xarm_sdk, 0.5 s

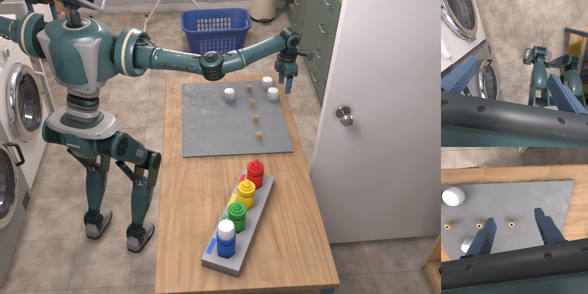R 208 -774 997, 0 0 -100, -84 -55 0, 61. L 286 366 1077, 1 0 -100, 0 -100 0, 110. Base. Camera -1257 -998 2017, 70 23 -68, 32 -95 0
right.set_servo_cartesian([208.3, -773.8, 997.5, 179.8, -0.1, -56.8])
right.set_gripper_position(472)
left.set_servo_cartesian([285.9, 366.3, 1076.8, 180.0, -0.4, 0.1])
left.set_gripper_position(850)
base.move(0.0, 0.0, 0.0)

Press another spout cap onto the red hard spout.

right.set_servo_cartesian([276.6, -743.0, 949.6, 179.3, 0.1, -47.5])
right.set_gripper_position(565)
left.set_servo_cartesian([286.1, 366.4, 1076.7, 180.0, -0.4, 0.1])
base.move(0.1, 0.1, 0.0)
